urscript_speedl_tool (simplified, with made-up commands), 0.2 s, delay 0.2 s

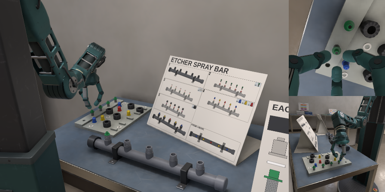R -261 478 1156, 0 100 -1, 78 -1 -63, 24, tips 0 -20 152, 17 10 152, -17 10 153. Base. Camera 556, -2 37 93, 100 6 0

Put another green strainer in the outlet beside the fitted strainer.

speedl(in_tool([0.000, 0.000, 0.000, 0.00, 0.00, 0.00]), a=5)
rq_move(214)
set_thumb([0.000, 0.000, 0.000])
set_index([0.000, 0.000, 0.000])
set_middle([0.000, 0.000, 0.000])
set_base([0.000, 0.000, 0.00])
